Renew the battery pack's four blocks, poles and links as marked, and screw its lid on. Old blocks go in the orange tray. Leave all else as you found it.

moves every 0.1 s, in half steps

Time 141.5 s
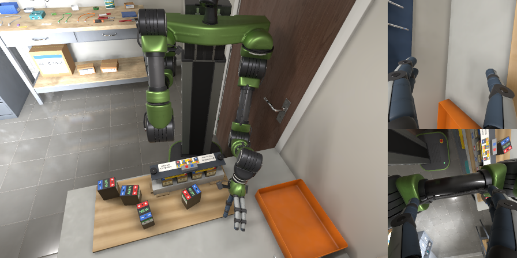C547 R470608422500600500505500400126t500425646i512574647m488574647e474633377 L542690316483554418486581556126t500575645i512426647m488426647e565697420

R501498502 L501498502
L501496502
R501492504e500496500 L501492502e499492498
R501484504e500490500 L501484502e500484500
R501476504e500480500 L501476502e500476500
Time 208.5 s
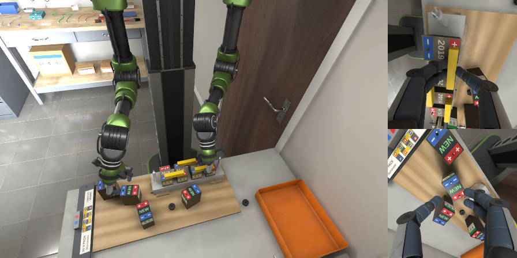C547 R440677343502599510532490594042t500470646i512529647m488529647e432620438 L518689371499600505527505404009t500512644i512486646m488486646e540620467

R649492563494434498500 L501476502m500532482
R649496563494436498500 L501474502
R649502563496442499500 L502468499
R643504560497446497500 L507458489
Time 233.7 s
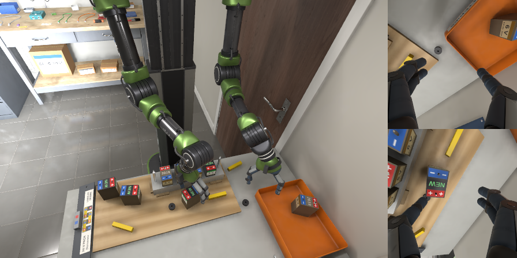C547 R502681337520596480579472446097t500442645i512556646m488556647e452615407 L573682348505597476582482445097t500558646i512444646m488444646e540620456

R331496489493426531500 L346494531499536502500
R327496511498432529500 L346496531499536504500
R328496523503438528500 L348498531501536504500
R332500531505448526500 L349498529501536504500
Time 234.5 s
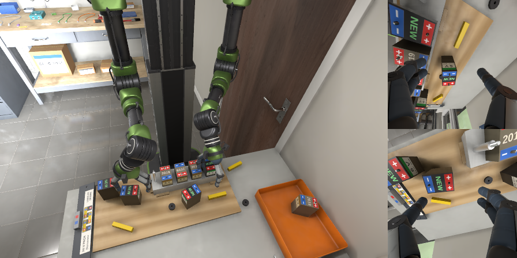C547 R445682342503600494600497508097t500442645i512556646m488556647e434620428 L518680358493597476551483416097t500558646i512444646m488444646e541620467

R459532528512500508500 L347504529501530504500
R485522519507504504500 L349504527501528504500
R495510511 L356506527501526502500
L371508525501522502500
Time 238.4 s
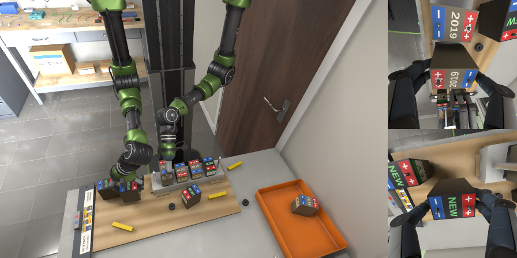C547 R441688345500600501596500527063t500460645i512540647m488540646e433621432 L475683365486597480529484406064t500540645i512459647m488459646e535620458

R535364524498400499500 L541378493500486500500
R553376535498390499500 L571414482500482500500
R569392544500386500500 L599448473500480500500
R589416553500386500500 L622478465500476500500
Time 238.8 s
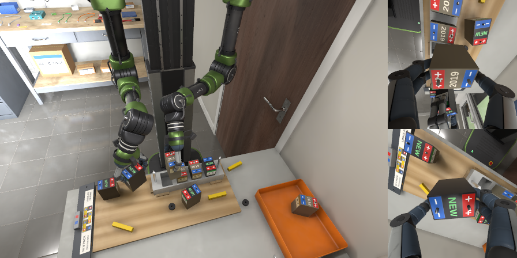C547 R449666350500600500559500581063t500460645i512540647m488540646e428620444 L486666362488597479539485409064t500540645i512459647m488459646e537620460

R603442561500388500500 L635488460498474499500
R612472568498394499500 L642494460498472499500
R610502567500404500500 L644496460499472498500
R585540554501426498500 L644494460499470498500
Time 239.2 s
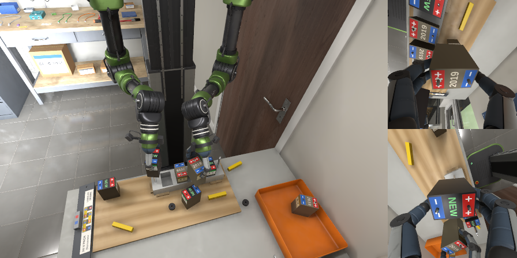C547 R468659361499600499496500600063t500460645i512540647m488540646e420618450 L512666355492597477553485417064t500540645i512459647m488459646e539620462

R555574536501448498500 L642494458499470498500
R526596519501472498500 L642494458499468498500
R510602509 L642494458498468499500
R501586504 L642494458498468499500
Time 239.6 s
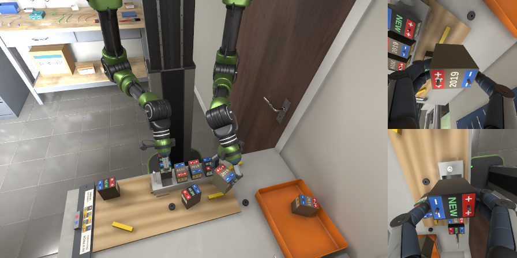C547 R475675366499600499472500596063t500460645i512540647m488540646e418617451 L538666347496597476568485429064t500540645i512459647m488459646e538620459

R499562502 L644494459499468498500
R499532502 L644494459501468498500
L644494459501468498500
R499498504 L642492458499468498500
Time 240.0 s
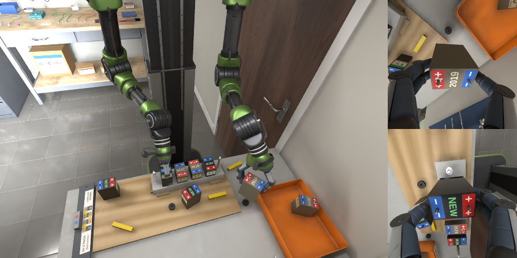C547 R476684365499600500473500596063t500460645i512540647m488540646e418618451 L564666339501597476581485443064t500540645i512459647m488459646e540620448

L642494458499470498500
L640502457499470498500
L635518460498472499500
L617552466498474499500
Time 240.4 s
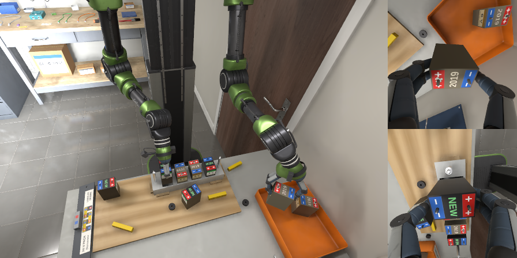C547 R475684366500600500473500596063t500460645i512540647m488540646e418617451 L590668331506597476590485459064t500540645i512459647m488459646e547616435

L595584472499474498500
L563608482501476498500
L536614489501480498500
L514604495498486499500
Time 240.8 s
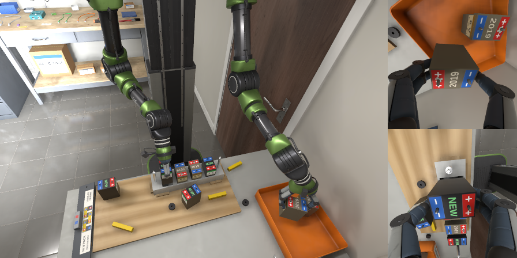C547 R476684366499600500473500596063t500460645i512540647m488540646e418617451 L604686327509597478595485473064t500540645i512459647m488459647e553611423

L502584499498490499500
L496556501
L496534501
L495518503
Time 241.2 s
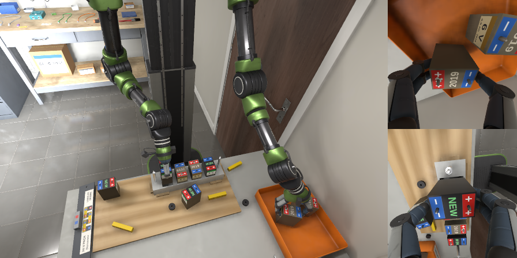C547 R476684366500600500473500596063t500460645i512540647m488540646e418617451 L605700327510597478596485478064t500540645i512459647m488459646e556606414

L497510503
L497504503
L498498501
hold
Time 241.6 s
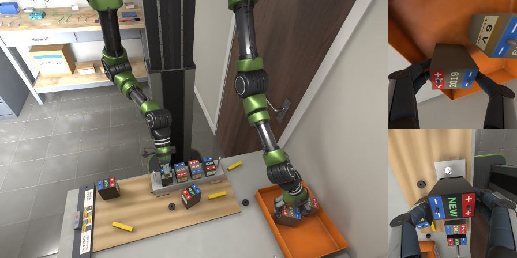C547 R475684366500600500473500596063t500460645i512540647m488540646e418617451 L605702327510597478596484477064t500540644i512459646m488459646e557604412

hold
R499500498502500499500
R499504498504500499500
R499506498
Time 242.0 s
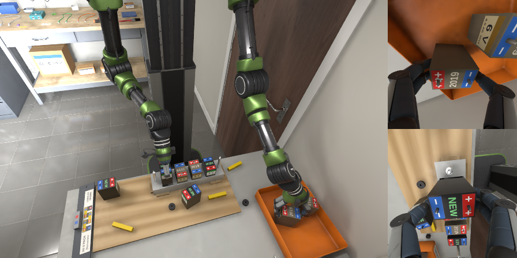C547 R476685365500600501473499596063t500460645i512540647m488540646e419618450 L605702327510597478596485477064t500540644i512459646m488459646e557604412

R498508499
R498508501
R499510502
R499512502
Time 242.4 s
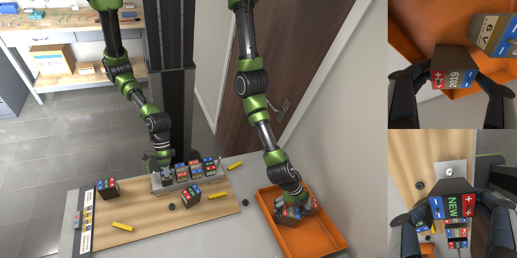C547 R475687365500600502473498596063t500460645i512540647m488540646e419618450 L605702326510597478596485477064t500540644i512459646m488459646e557604412

R499514502
R499520502
R499526502
R499528502
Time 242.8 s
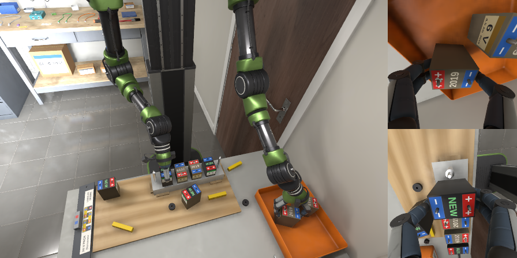C547 R475692365500600502473498596063t500460645i512540647m488540646e420618449 L604702327510597478596485477064t500540644i512459646m488459646e557604412

R499528502
R499524504
R499520504
R499514504
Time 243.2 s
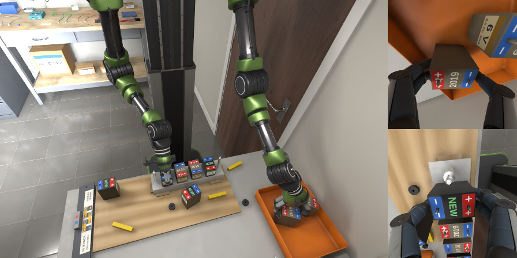C547 R475697365500600502473498596063t500460645i512540647m488540646e421618448 L604702326510597478596485477064t500540644i512459646m488459646e557604412

R499508502
hold
R498498501
hold
hold
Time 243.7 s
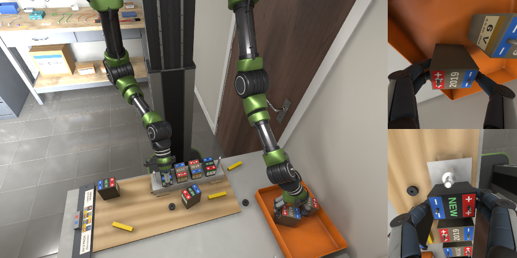C547 R475699365500600501473499596063t500461644i512540647m488540646e421618448 L604702327510597478596485478064t500540644i512459646m488459646e557604412

R499502502t500524495i500479497m500479497 L499500502t500476495i500521496m500521496
Rt500499500i500499500m500499500 Lt500501500i500501500m500501500
R499500502t500498500i500501500m500501500 L499498502t500501500i500499500m500499500
R498498501t500498500i500503500m500503500 Lt500502500i500497500m500497500
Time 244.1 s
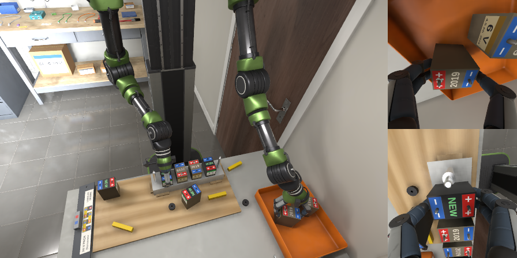C547 R475699365500600501473499596067t500458644i512542647m488542647e421618448 L605702327510597478596485477068t500543645i512458646m488458646e557604411

Rt500498500i500504500m500504500 L499494502t500502500i500496500m500496500
R499494502t500492500i500508500m500508500 L498490501t500507500i500492500m500492500
R499478504t500484501i500514500m500514500 L497476503t500516500i500486500m500486500
R497458503t500487501i500511500m500511500 L496456505501502498500t500513501i500489500m500489500
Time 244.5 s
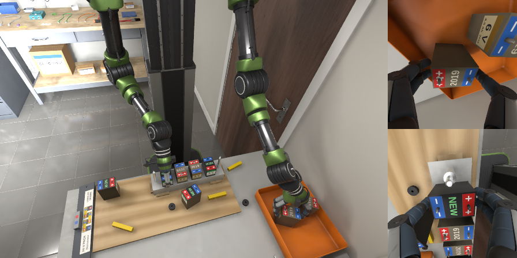C547 R475698365500600502473498596082t500450645i512550647m488550647e421618448 L605700326510597478596485478083t500550645i512450647m488450647e556605413

R484442500500512500500 L485436510500506500500i500494500
R464434496500526500500 L463426521502512501500t500502500
R430440489500550500500 L430432537504520501500
R399452483499570502500 L401444552508528502500
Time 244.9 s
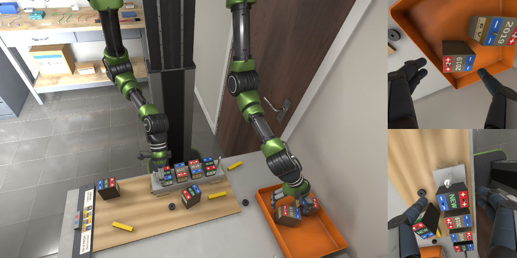C547 R470687364500600502487498599096t500443646i512556647m488556647e419617452 L599689329509597478594485471097t500558645i512444647m488444647e551612426

R376466476499590502500 L379458562510536503500
R364478473499602502500 L370470566510540503500
R360486472498610501500 L368480567510544503500
R360492474497610503500 L368486567510546503500
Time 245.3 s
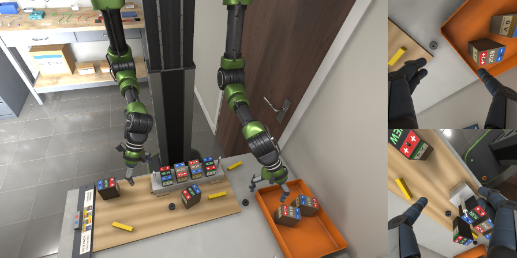C547 R446682359502600501546498589097t500443646i512556647m488556647e424617455 L576682341504598483585488449097t500558645i512444647m488444647e543619444

R362496475499606504500 L368490567512546503500
R366502476499598504500 L368492567512546501500
R382506478499582504500 L366496567513548499500
R401514481499562504500 L365498569511548499500
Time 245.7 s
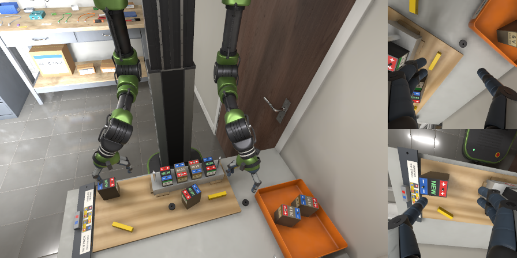C547 R423682354501600500589499546097t500443646i512556647m488556647e431619449 L552681353499599489567492426097t500558645i512444647m488444647e539620458

R433522488499538502500 L365500569511546499500
R462526494499520502500 L365500569511544499500
R486520498 L368502567511540499500
L372506567509538498500
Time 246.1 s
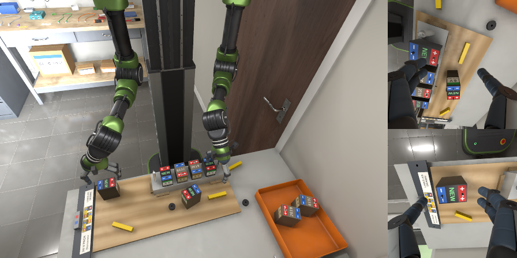C547 R414686352501600499595500530097t500443646i512556647m488556647e433620444 L528680365499600496544497410097t500558645i512444647m488444647e540620467

R499502502 L387510558507530498500
L406514549506524500500
L435522532504514501500
L464528519502508501500
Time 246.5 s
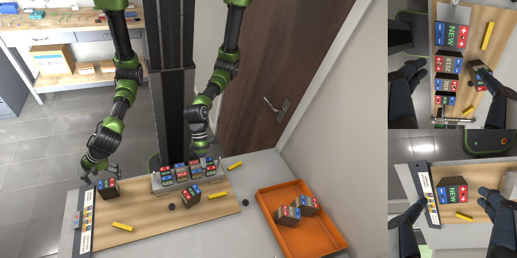C547 R414687352500600499595500530097t500443646i512556647m488556647e433620444 L510683374500600500529500404097t500558645i512444647m488444647e542620468

L485522508
hold
hold
hold
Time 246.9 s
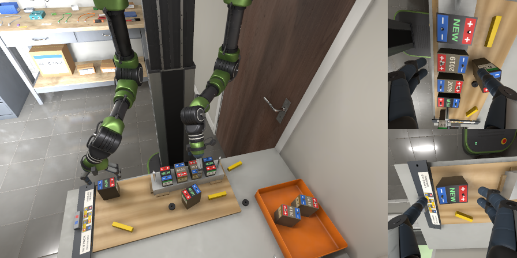C547 R414687352500600499595500530097t500443646i512556647m488556647e433620444 L508686374501600500527500404097t500558645i512444647m488444647e542620468

R502508501t500504500i500496500m500496500 L499508502t500495500i500504500m500504500
R502518499502500501500t500505500m500495500 L499518502t500494500i500505500m500505500
R503530497i500496500 L499530502499500502500t500494500m500505500
R501536496t500505500i500495500m500495500 L499536502t500494500i500505500m500505500
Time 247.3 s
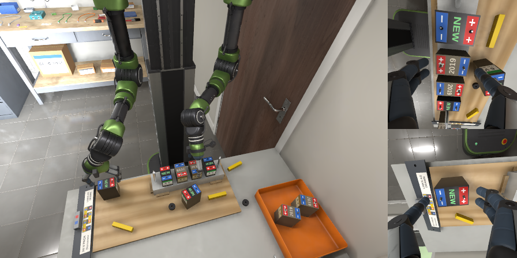C547 R414691352500600500595500530088t500447646i512552647m488552647e433620442 L508690375500600500527500404087t500552645i512448647m488448647e542620468

R501540496t500505500i500495500m500495500 L499540502t500494500i500505500m500505500
R502538499t500505500i500495500m500495500 L499538502t500494500i500505500m500505500
R502532499t500505500i500495500m500495500 L499532504t500494500i500505500m500505500
R501524502t500505500i500495500m500495500 L499526504t500494500i500505500m500505500
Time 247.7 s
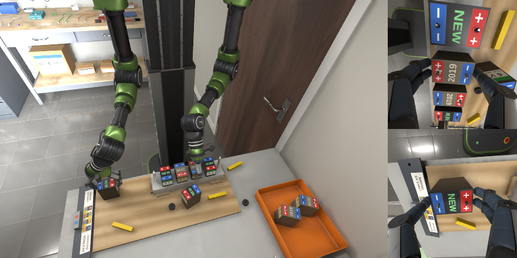C547 R414697351500600500595500530077t500453646i512547647m488546647e433620440 L508696375500600500527500404074t500545645i512454647m488454646e541620466

R499516502t500505500i500495500m500495500 L501518504t500494500i500505500m500505500
R499510502t500505500i500495500m500495500 L501512502t500495500i500505500m500505500
R499506502t500505500i500495500m500495500 L501506502t500500501i500505500m500505500
Rt500505500i500495500m500495500 L501504502i500505500m500501500
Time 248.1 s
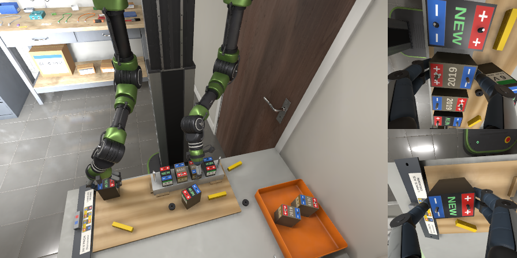C547 R414699351500600500595500530068t500457646i512542647m488542647e433620439 L508698375500600500527500404068t500543646i512458647m488458646e541620466

Rt500508500i500494500m500494500 Lt500482498i500512499m500513499
R501496502t500526494i500481497m500481497 L499498502t500464490i500525496m500525496
R501480502500498500500t500541485i500468492m500468492 L499486502t500452480i500535491m500536491
R503456503500494500500t500546481i500464490m500463490 L499472502t500454481i500536491
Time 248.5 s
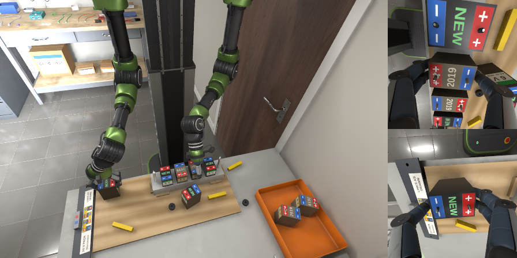C547 R414698351500600501595500531063t500461645i512541647m488541647e433620440 L508698374500600500527500404063t500539645i512459647m488459647e541620466

R512422503500484500500t500546481i500461489m500461489 L499448502t500454481i500538489m500539489
R523392508500474500500t500545482 L501422504i500539489
R546376515500462500500 L503390503500498500500t500456482
R571372521500452500500 L508368500500492500500
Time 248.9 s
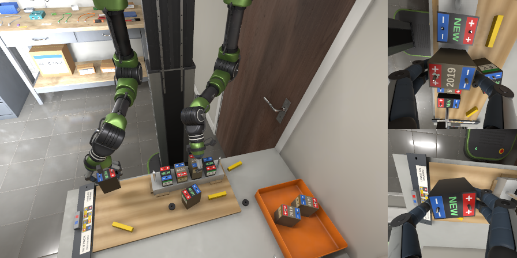C547 R419680353500600501588500547063t500461645i512541647m488541647e432619446 L508684375500600500528500404063t500538645i512459647m488459647e542620468

R596386526500446500500 L526360497500486500500
R616404530500442500500 L552364491500480500500
R632424534501438498500 L589390487500474500500
R640440534501436498500 L617422480500472500500
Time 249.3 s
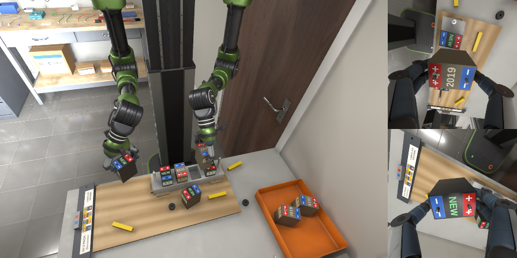C547 R440664358499600501565500576063t500461645i512541647m488541647e427618452 L519662373499600500540500409063t500538645i512459647m488458647e542620469

R645456538501434498500 L641458478500470500500
R651466539501434498500 L649480477500468500500
R652476542501434498500 L654490476501466498500
R653482540501434498500 L654494476501464498500
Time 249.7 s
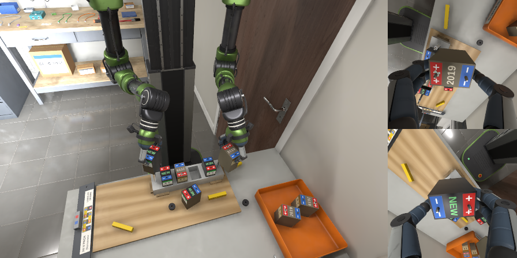C547 R467659365499600500529500596063t500461645i512541647m488541647e420618449 L545658368499600500558501418063t500538645i512459647m488459647e539620468

R653492540501436498500 L652496473499464498500
R651500539501440498500 L654500474499464498500
R651512539501444496500 L654504474499464498500
R643526537501448496500 L654508476501464498500
